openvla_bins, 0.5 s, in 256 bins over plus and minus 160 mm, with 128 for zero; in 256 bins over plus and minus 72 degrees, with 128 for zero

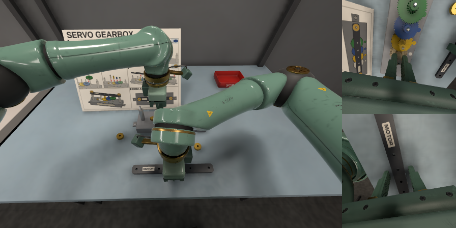R 5 163 391, 0 66 75, -2 -75 66, 42. L -37 -13 455, 0 66 75, 2 75 -66, 11. Base. Head -8 49. Camera 415, 0 -66 -75

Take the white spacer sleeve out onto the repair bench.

129 123 122 128 128 128 96 128 112 110 128 128 128 0 128 128 128 128 128
